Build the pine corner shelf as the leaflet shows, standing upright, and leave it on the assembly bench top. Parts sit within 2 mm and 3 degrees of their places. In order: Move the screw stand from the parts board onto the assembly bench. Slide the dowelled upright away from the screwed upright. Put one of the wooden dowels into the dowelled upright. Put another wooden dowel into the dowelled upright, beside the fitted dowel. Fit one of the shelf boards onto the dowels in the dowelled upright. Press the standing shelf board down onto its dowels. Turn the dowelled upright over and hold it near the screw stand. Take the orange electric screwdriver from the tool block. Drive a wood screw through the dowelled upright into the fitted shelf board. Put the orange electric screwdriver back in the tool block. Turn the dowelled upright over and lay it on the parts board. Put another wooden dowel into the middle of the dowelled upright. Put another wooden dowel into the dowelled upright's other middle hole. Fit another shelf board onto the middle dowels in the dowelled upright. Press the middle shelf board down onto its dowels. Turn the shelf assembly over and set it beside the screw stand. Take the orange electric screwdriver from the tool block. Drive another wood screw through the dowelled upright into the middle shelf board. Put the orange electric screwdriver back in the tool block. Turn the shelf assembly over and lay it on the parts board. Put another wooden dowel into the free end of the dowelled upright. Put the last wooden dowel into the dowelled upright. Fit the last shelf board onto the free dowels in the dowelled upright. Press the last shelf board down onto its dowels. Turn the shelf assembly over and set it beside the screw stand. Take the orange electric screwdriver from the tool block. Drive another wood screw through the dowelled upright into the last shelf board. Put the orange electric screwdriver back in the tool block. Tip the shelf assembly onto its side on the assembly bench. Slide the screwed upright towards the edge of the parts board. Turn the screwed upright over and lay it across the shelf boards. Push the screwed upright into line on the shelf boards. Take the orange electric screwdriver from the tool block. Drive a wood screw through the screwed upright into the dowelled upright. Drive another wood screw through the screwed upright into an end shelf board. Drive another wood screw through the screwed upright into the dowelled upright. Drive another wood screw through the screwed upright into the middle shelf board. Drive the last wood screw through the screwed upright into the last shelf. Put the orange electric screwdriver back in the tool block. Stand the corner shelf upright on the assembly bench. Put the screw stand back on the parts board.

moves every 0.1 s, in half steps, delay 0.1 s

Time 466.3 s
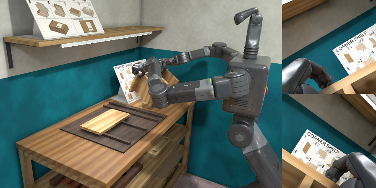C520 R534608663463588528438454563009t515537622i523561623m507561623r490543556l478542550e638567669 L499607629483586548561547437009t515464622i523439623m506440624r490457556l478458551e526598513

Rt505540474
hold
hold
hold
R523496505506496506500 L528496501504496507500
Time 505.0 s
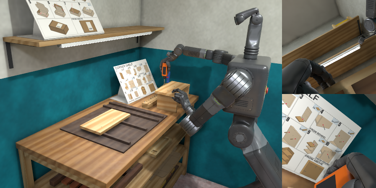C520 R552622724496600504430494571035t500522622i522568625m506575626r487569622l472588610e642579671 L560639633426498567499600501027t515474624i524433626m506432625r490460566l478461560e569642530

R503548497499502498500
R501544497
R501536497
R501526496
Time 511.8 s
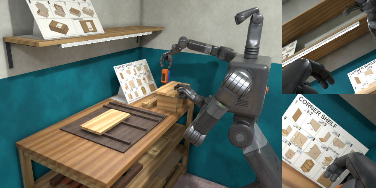C520 R550607700493600501417493556046t515514624i524574626m506575625r490540567l479539560e650574672 L563630621431540560538591484038t515480624i524427626m506427626r490460566l478461560e573649517

R498524437498486501500t500505500 L460482501486496467500e488488521
R497524436499484503500t501514498i500495499m500494499r500500499l500500499 L459484504486496467500e473478526
R495526436499484503500t500502500i500502500m500501500r500499500l500501500 L459486504485496467500e466470531
R495524436499484503500 L459484504485496467500e462466532
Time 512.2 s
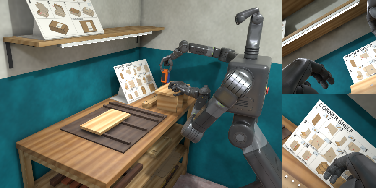C520 R550612687491600500412492547028t515526623i523569625m506569624r490540566l479539559e653576672 L555628622441561553559577476038t515480624i524427626m506427626r490460566l478461560e570646520

R496524440496486501500r500500501l500500501 L459484504485496467500e462464532
R498522444498488501500m500502501 L459486504485496469500e462462530
R498518450498488501500 L461486503488496470500e460460526
R497514454499490503500 L466488501488498472500e464460523
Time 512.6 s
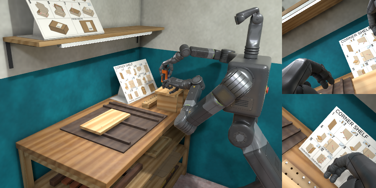C520 R549617676491600498408492538037t515521624i523573625m506573625r490540566l479539560e654578672 L547626623456578544575559471038t515480624i524427626m506427626r490460566l478461560e562639527

R500508462499492503500 L472488499490498478500e469466519
R500506470500494500500 L480490498492498484500e477474514
R500502483
R499498492 L497494499
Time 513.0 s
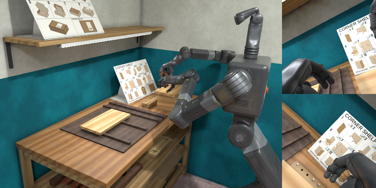C520 R548620669490599497406492533038t515521624i523574625m506574625r490540566l478539560e654579672 L542625623468587538584545469038t515480624i524427626m506427626r490460566l478461560e555632530

L501498497500500500500
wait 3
R501498497
R499500498
L503496497
hold
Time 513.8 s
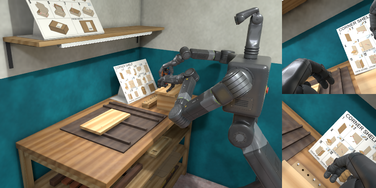C520 R548620669490599497406492533038t515521624i523574625m506574625r490540566l478539560e654579672 L542625623468587538584544469038t515480624i524427626m506427626r490460566l478461560e555631531

R501496497 L501498497
hold
R501494497e502510499 L501494497e485482499
R501486497e501522497 L501486497e461450498
